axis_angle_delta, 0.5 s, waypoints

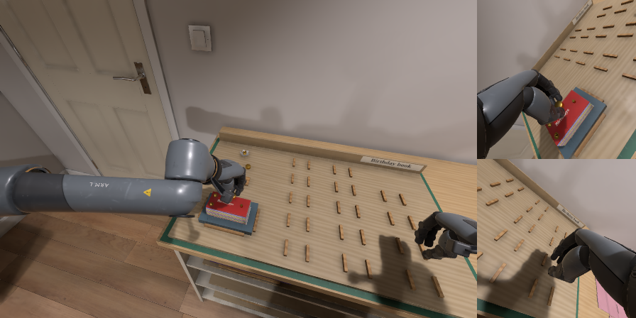R 339 -413 109, -2 0 -100, 95 -31 -2, 14, tips 17 32 124, 25 62 124, 6 62 125, -13 40 66. L 468 30 114, 0 0 -100, -82 57 0, 12, tips 17 -32 123, 25 -61 125, 6 -59 125, -13 -42 56. Base. Camera 133 3 558, 73 2 -68, 3 -100 0

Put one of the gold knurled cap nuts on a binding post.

right position: 0.0 0.0 0.0; gripper: 1.4; thumb: 0.0 0.0 0.0; index: 0.0 0.0 0.0; middle: 0.0 0.0 0.0; ring: 0.0 0.0 0.1
left position: 3.7 7.3 0.1; rotation: -0.01 -0.06 -1.00 0.4; gripper: 0.0; thumb: 0.1 -1.0 -0.3; index: 0.0 0.4 -0.1; middle: 0.0 0.6 -0.2; ring: 0.0 0.0 0.0
base: 0.0 0.0 0.0
